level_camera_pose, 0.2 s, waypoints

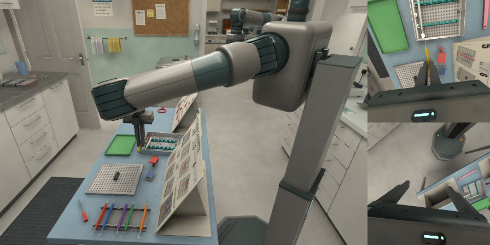R 296 277 1301, 0 100 0, -67 0 -74, 128. L -197 561 859, 0 100 0, 100 0 -9, 8. Base. Camera 682, 0 46 89, 100 -1 0
R574569575500600500433500426128 L451640465500600500600500491008 B500500500

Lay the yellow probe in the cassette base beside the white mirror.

L454642482500600500599500490000
